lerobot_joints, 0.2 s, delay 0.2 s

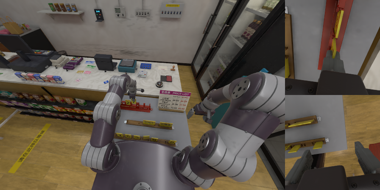R joints 25 9 18 119 0 34 -25, 344 -320 325, 1 0 -100, 0 -100 0, 94. L joints -4 60 14 66 0 40 93, 564 157 153, 1 0 -100, 100 -1 1, 4. Torso joints 979. Base. Camera 19 8 915, 63 7 -78, 11 -99 0
{"right_j1.pos": 25.0, "right_j2.pos": 8.5, "right_j3.pos": 17.7, "right_j4.pos": 118.8, "right_j5.pos": 0.4, "right_j6.pos": 34.4, "right_j7.pos": -25.4, "right_grip.pos": 100, "left_j1.pos": -3.6, "left_j2.pos": 59.6, "left_j3.pos": 13.7, "left_j4.pos": 66.1, "left_j5.pos": -0.3, "left_j6.pos": 40.2, "left_j7.pos": 93.1, "left_grip.pos": 4, "t1.pos": 979.1, "forward.pos": 0.0, "left.pos": 0.0, "turn_left.pos": 0.0}

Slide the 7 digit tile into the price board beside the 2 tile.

{"right_j1.pos": 25.0, "right_j2.pos": 8.5, "right_j3.pos": 17.7, "right_j4.pos": 118.8, "right_j5.pos": 0.4, "right_j6.pos": 34.4, "right_j7.pos": -25.4, "right_grip.pos": 100, "left_j1.pos": -3.6, "left_j2.pos": 64.2, "left_j3.pos": 14.1, "left_j4.pos": 63.1, "left_j5.pos": -0.3, "left_j6.pos": 38.1, "left_j7.pos": 93.1, "left_grip.pos": 0, "t1.pos": 979.2, "forward.pos": 0.1, "left.pos": 0.0, "turn_left.pos": 0.0}
